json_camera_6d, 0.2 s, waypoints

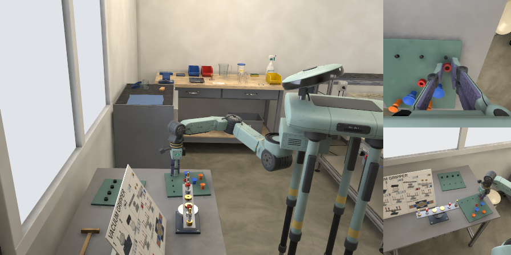R -84 233 1693, -4 93 36, -17 -36 92, 17. Base. Camera 860, 4 -93 -36
{"arm": {"position": [-0.084, 0.233, 1.693], "rotation": [-0.985, 0.021, -0.169, -0.165, -0.361, 0.918], "gripper": 0.017}, "base": [0.000, 0.000, 0.000]}

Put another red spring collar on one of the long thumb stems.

{"arm": {"position": [-0.083, 0.214, 1.681], "rotation": [-0.985, 0.021, -0.169, -0.165, -0.362, 0.918], "gripper": 0.000}, "base": [0.000, 0.000, 0.000]}
